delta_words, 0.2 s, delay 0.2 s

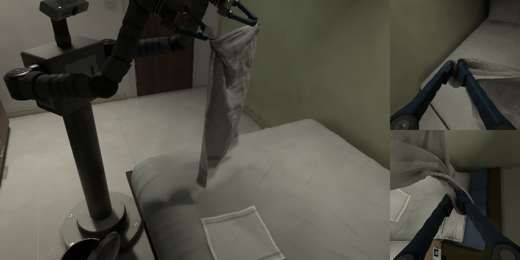R 51 271 981, 89 41 -19, 38 -91 -18, 2. L 273 285 1269, 89 42 -19, -39 46 -80, 5. Camera 1717, 3 57 82, 100 -4 0

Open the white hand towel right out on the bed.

R down 1 near 2 tipaway 0 close 2 L right 1 down 2 away 1 tipaway 0 close 5
